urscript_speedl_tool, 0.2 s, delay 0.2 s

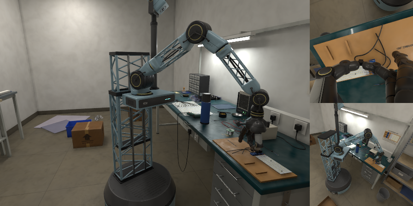R 526 468 861, 1 100 0, 12 0 99, 6, tips 0 -17 159, 30 95 176, 0 12 160, -30 96 176. Base. Camera 548, 0 25 97, 100 0 0

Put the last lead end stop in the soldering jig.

speedl(in_tool([0.017, 0.038, -0.004, 0.03, -0.02, 1.48]), a=5)
rq_move(255)
set_thumb([0.000, 0.000, 0.000])
set_index([0.000, 0.000, 0.000])
set_middle([0.000, 0.000, 0.000])
set_ring([0.000, 0.000, 0.000])
set_base([0.000, 0.000, 0.00])
